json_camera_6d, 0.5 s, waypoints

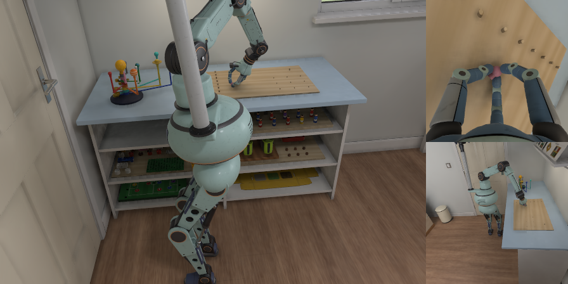R 109 -314 1821, -45 62 64, 3 -71 71, 15, tips 0 -16 146, 14 7 146, -13 7 146. Base. Camera 1536, -5 -84 -54
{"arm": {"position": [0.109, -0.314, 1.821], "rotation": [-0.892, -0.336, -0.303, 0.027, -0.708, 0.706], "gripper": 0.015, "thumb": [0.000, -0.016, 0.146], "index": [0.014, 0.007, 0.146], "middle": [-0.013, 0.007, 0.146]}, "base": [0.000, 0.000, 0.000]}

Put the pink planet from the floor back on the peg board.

{"arm": {"position": [0.109, -0.314, 1.822], "rotation": [-0.892, -0.335, -0.303, 0.027, -0.708, 0.705], "gripper": 0.024, "thumb": [0.000, -0.020, 0.146], "index": [0.017, 0.010, 0.146], "middle": [-0.016, 0.009, 0.146]}, "base": [0.000, 0.000, 0.000]}
